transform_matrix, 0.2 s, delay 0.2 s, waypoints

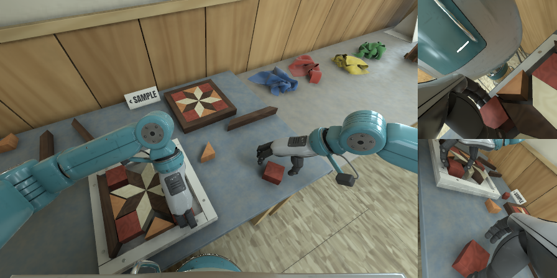R 394 -196 55, 0 0 -100, 45 90 0, 71, tips 15 4 124, 21 90 126, 4 90 126. L 277 69 49, 0 0 -100, 89 46 0, 52, tips 15 -11 124, 21 -78 125, 4 -78 125. Base. Camera 142 0 517, 61 0 -80, 0 -100 0
right matrix: -0.895 0.445 -0.001 0.394 0.445 0.895 0.003 -0.196 0.002 0.002 -1.000 0.055; gripper: 0.071; thumb: 0.015 0.004 0.124; index: 0.021 0.090 0.126; middle: 0.004 0.090 0.126
left matrix: -0.456 0.890 0.002 0.277 0.890 0.456 -0.003 0.069 -0.004 0.000 -1.000 0.049; gripper: 0.052; thumb: 0.015 -0.011 0.124; index: 0.021 -0.078 0.125; middle: 0.004 -0.078 0.125
base: 0.000 0.000 0.000

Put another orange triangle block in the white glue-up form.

right thumb: 0.015 0.003 0.124; index: 0.021 0.090 0.125
left matrix: -0.456 0.890 0.002 0.295 0.890 0.456 -0.003 0.062 -0.004 0.000 -1.000 0.081; gripper: 0.064; thumb: 0.015 -0.006 0.124; index: 0.021 -0.086 0.125; middle: 0.004 -0.085 0.125
